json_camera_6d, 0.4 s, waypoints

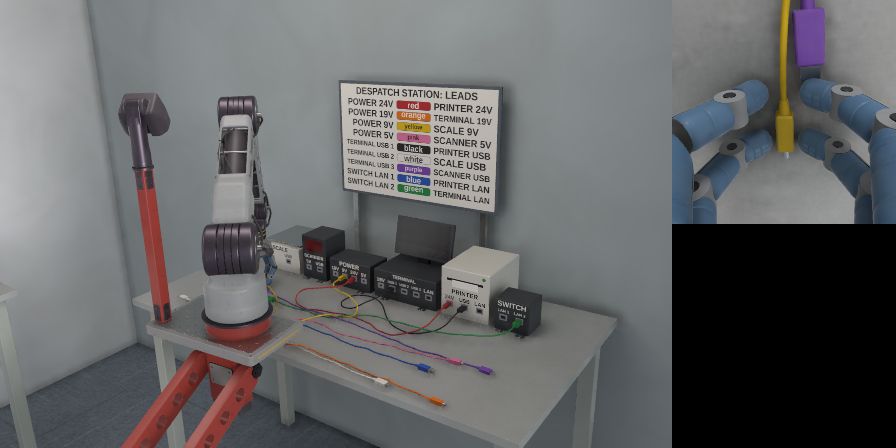R -249 187 2177, 4 95 31, -80 21 -56, 19, tips 18 -17 146, 18 18 146, -18 17 146, -18 -16 146. Base. Camera 1661, -4 -95 -31
{"arm": {"position": [-0.249, 0.187, 2.177], "rotation": [0.602, 0.225, -0.766, -0.798, 0.213, -0.564], "gripper": 0.019, "thumb": [0.018, -0.017, 0.146], "index": [0.018, 0.018, 0.146], "middle": [-0.018, 0.017, 0.146], "ring": [-0.018, -0.016, 0.146]}, "base": [0.000, 0.000, 0.000]}

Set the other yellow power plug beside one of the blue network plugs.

{"arm": {"position": [-0.249, 0.188, 2.178], "rotation": [0.595, 0.233, -0.769, -0.803, 0.218, -0.555], "gripper": 0.008, "thumb": [0.018, -0.011, 0.147], "index": [0.018, 0.012, 0.147], "middle": [-0.018, 0.011, 0.147], "ring": [-0.018, -0.011, 0.147]}, "base": [0.000, 0.000, 0.000]}
